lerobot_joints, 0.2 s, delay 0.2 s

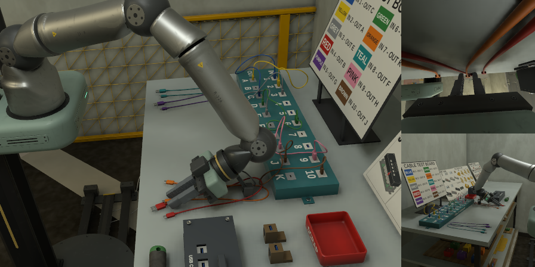R joints 23 67 -11 73 -21 91 -27, 390 -326 15, -85 -7 -52, 8 -100 0, 20. Torso joints 565. Camera 432 -1041 656, 3 83 -55, 100 -7 -5
{"j1.pos": 23.3, "j2.pos": 67.2, "j3.pos": -11.1, "j4.pos": 73.4, "j5.pos": -20.8, "j6.pos": 90.7, "j7.pos": -27.1, "grip.pos": 18, "t1.pos": 565.3}

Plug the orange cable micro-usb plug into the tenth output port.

{"j1.pos": 23.3, "j2.pos": 67.3, "j3.pos": -11.1, "j4.pos": 73.3, "j5.pos": -20.8, "j6.pos": 90.6, "j7.pos": -27.1, "grip.pos": 0, "t1.pos": 565.3}
